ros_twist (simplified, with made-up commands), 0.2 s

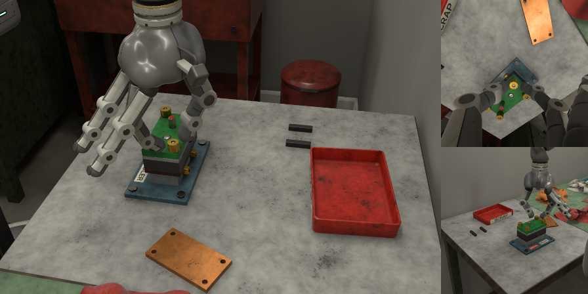R 525 -21 109, 0 0 -100, -66 -75 0, 22, tips 0 -24 176, 30 123 159, 0 22 178, -30 123 159. Base. Camera 780 -533 512, -26 75 -60, 95 31 -3

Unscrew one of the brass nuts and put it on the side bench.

twist: {linear: {x: 0.000, y: 0.001, z: -0.013}, angular: {x: 0.01, y: 0.00, z: -2.21}}
gripper: {position: 0.022}
thumb: {thumb_x: 0.000, thumb_y: 0.000, thumb_z: 0.000}
index: {index_x: 0.000, index_y: 0.004, index_z: -0.005}
middle: {middle_x: 0.000, middle_y: 0.000, middle_z: 0.000}
ring: {ring_x: 0.000, ring_y: 0.003, ring_z: -0.005}
cmd_vel: {linear: {x: 0.000, y: 0.000}, angular: {z: 0.00}}
